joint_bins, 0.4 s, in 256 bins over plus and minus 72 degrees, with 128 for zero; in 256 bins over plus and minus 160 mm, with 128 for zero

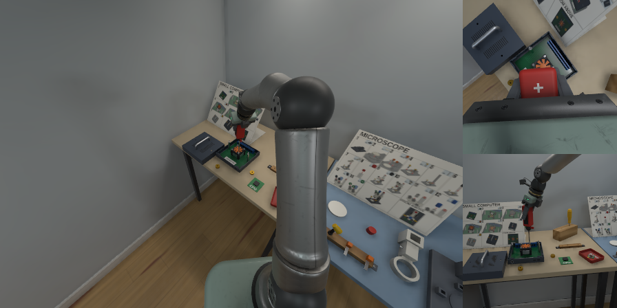R joints 0 29 4 92 3 33 -9, 681 48 238, 44 8 -90, 19 -98 0, 42. Torso joints 588. Head -5 46. Camera 12 144 740, 69 -6 -72, -8 -100 0

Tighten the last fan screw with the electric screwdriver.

128 131 128 130 128 123 128 74 128 128 128
